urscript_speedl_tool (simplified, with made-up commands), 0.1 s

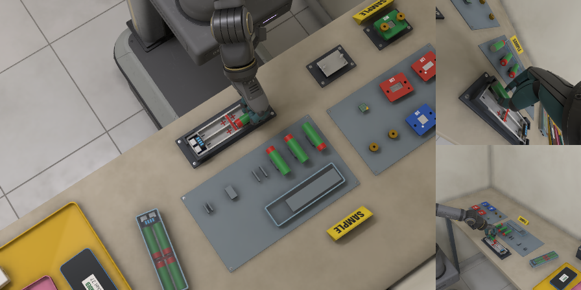R 68 1197 405, -15 98 -15, 55 -5 -84, 7, tips 13 25 104, 13 51 105, 5 38 54. Base. Camera 1230, 0 96 28, 100 0 0

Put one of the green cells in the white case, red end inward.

speedl(in_tool([-0.002, 0.002, 0.010, 0.01, -0.10, -0.01]), a=5)
rq_move(255)
set_thumb([0.007, 0.011, 0.005])
set_index([0.000, 0.000, 0.000])
set_middle([0.000, 0.000, 0.000])
set_base([0.000, 0.000, 0.00])
